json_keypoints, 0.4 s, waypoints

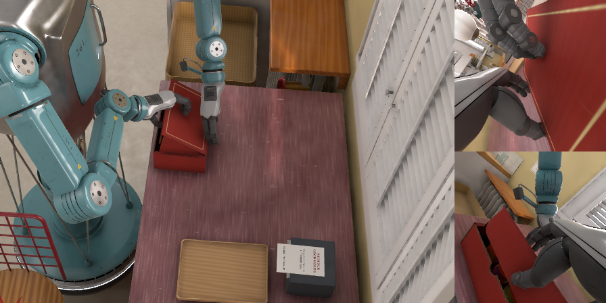R 330 6 888, 27 21 -94, 76 55 34, 60, tips 17 9 124, 21 85 125, 4 84 125. L 444 24 834, 21 -10 -97, -4 99 -11, 71, tips 15 -6 125, 20 -90 125, 4 -92 125. Base. Camera 513 -1057 2224, -1 59 -81, 99 11 6
{"right": {"points": [296.9, -18.4, 1001.0, 299.4, -15.9, 874.5, 360.4, 28.4, 902.1], "thumb": [16.9, 9.1, 124.5], "index": [21.2, 85.4, 125.3], "middle": [3.8, 83.5, 125.4]}, "left": {"points": [419.0, 35.8, 950.5, 442.8, 68.7, 828.8, 446.0, -21.3, 838.9], "thumb": [14.6, -5.6, 124.8], "index": [20.3, -90.5, 125.5], "middle": [3.9, -92.1, 125.2]}, "base": [0.0, 0.0, 0.000]}

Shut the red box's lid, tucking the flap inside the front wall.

{"right": {"points": [298.9, -11.9, 990.3, 295.5, -14.9, 864.7, 354.1, 26.6, 884.2], "thumb": [15.1, 11.5, 124.8], "index": [21.1, 85.5, 125.7], "middle": [3.8, 82.5, 125.3]}, "left": {"points": [418.8, 35.8, 950.3, 442.7, 71.8, 828.3, 445.9, -24.3, 839.0], "thumb": [15.1, -2.1, 124.8], "index": [21.4, -93.5, 125.7], "middle": [3.9, -93.4, 125.2]}}
